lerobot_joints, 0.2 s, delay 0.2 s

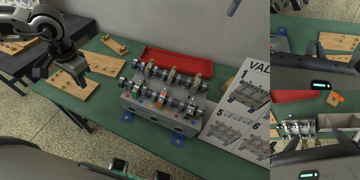R joints 128 33 -108 82 -60 99 -134, 468 -178 359, 0 0 -100, 0 -100 0, 110. L joints 107 72 -113 129 -91 82 37, 334 276 133, 0 1 -100, 33 95 1, 12. Torso joints 386. Base. Head 14 53. Camera 111 18 470, 58 15 -80, 25 -97 0
{"right_j1.pos": 127.9, "right_j2.pos": 33.2, "right_j3.pos": -108.0, "right_j4.pos": 81.8, "right_j5.pos": -59.8, "right_j6.pos": 98.6, "right_j7.pos": -134.2, "right_grip.pos": 100, "left_j1.pos": 106.7, "left_j2.pos": 71.9, "left_j3.pos": -112.7, "left_j4.pos": 128.8, "left_j5.pos": -90.5, "left_j6.pos": 81.8, "left_j7.pos": 36.9, "left_grip.pos": 11, "t1.pos": 386.1, "forward.pos": 0.0, "left.pos": 0.0, "turn_left.pos": 0.0, "pan.pos": 14.5, "tilt.pos": 53.4}

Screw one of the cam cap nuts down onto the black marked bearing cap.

{"right_j1.pos": 127.9, "right_j2.pos": 33.3, "right_j3.pos": -108.0, "right_j4.pos": 82.0, "right_j5.pos": -59.8, "right_j6.pos": 98.4, "right_j7.pos": -134.1, "right_grip.pos": 100, "left_j1.pos": 108.7, "left_j2.pos": 53.2, "left_j3.pos": -107.0, "left_j4.pos": 129.8, "left_j5.pos": -82.4, "left_j6.pos": 81.8, "left_j7.pos": 72.1, "left_grip.pos": 0, "t1.pos": 387.1, "forward.pos": -0.3, "left.pos": 0.0, "turn_left.pos": 0.0, "pan.pos": 14.4, "tilt.pos": 53.3}
